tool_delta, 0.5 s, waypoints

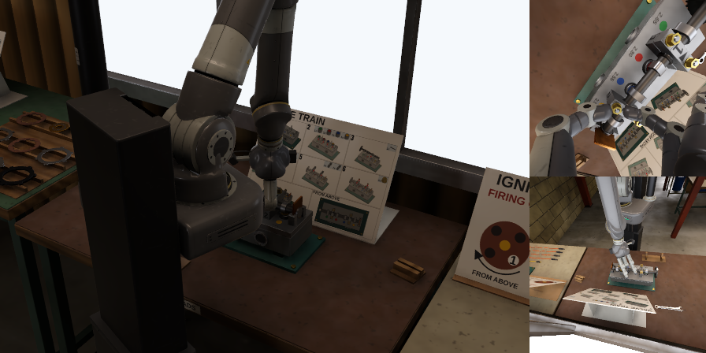R 11 922 1459, -1 99 17, -6 -17 98, 15, tips 0 -21 158, 30 125 157, 0 18 160, -30 125 157. Base. Camera 1078, 0 51 86, 100 0 0

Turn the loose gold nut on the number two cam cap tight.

R501500500500502490489t500502500i500500500m500492500r500499500
